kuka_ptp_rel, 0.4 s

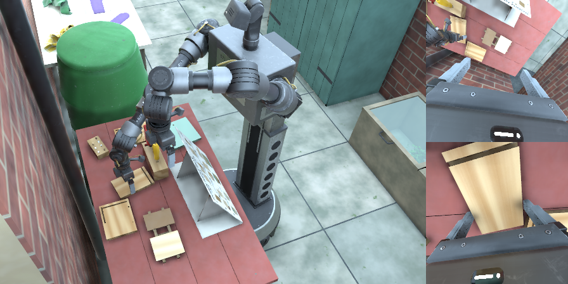R joints 73 -12 -125 20 -59 25 -44, 632 -70 27, 0 7 -100, 2 100 7, 110. L joints 138 11 -137 70 -78 55 135, 587 235 528, 0 0 -100, 0 100 0, 110. Torso joints 836. Base. Camera 962 1024 1576, -39 -53 -75, -83 56 4

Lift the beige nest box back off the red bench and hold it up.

R: PTP_REL {A1 -1.38, A2 -3.71, A3 -15.47, A4 -2.80, A5 5.95, A6 9.96, A7 9.23}
L: PTP_REL {A1 0.05, A2 -0.21, A3 -0.09, A4 -0.18, A5 -0.08, A6 0.19, A7 -0.09}
